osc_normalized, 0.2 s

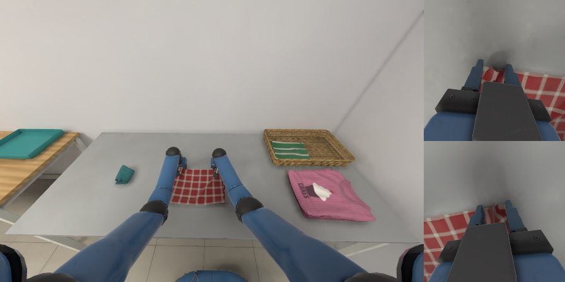R 697 -44 827, 32 -2 -95, -5 -100 0, 46. L 710 206 826, 33 -1 -94, -5 -100 0, 46. Base. Head 0 42. Camera 114 0 1601, 74 0 -67, 0 -100 0

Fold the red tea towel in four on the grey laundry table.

[0.007, -0.002, 0.028, 0.000, 0.000, 0.000, 0.03, 0.004, 0.006, 0.032, 0.000, 0.000, 0.000, 0.02, 0.000, 0.000, 0.000, 0.000, 0.000]
